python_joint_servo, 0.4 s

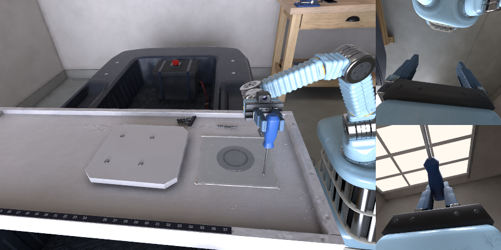R joints 10 13 -65 83 -70 -83 70, 452 -643 957, 98 9 20, -9 100 0, 28. L joints -69 22 -18 59 -6 115 49, 311 -31 962, 0 0 -100, 0 100 0, 94. Torso joints 241. Camera 925 -758 1298, -80 -14 -59, -13 99 -7
right.servo_j([0.176, 0.221, -1.142, 1.448, -1.213, -1.451, 1.227])
right.gripper.move(0.028)
left.servo_j([-1.202, 0.385, -0.322, 1.032, -0.110, 2.015, 0.851])
left.gripper.move(0.094)
torso.move(0.241)

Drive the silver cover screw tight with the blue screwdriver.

right.servo_j([-0.141, -0.119, -1.053, 1.719, -1.220, -0.802, 0.828])
right.gripper.move(0.000)
left.servo_j([-1.200, 0.389, -0.322, 1.026, -0.109, 2.017, 0.850])
